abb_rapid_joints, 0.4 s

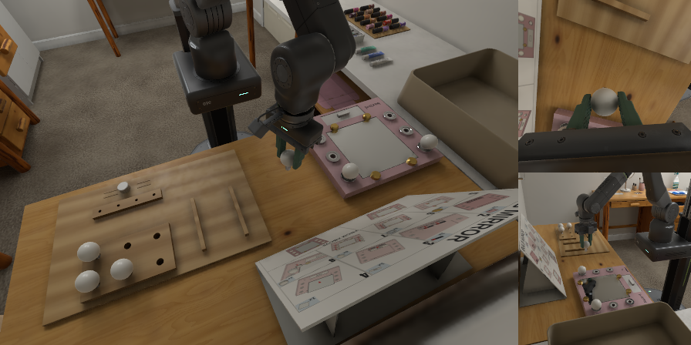R joints -13 41 91 0 48 -99, 545 46 118, 0 -1 -100, -92 -38 0, 38. Torso joints 464. Base. Camera 858 -136 553, -56 19 -81, 36 93 -3
MoveAbsJ [-13.3,41.4,90.6,-0.4,47.9,-98.9], vmax, fine, tool0;
g_MoveTo 38.3;
Set_torso [464.0];
Set_base [0.0,0.0,0.0];

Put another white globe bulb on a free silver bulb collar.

MoveAbsJ [-25.9,42.8,87.5,0.3,49.5,-119.5], vmax, fine, tool0;
g_MoveTo 32.8;
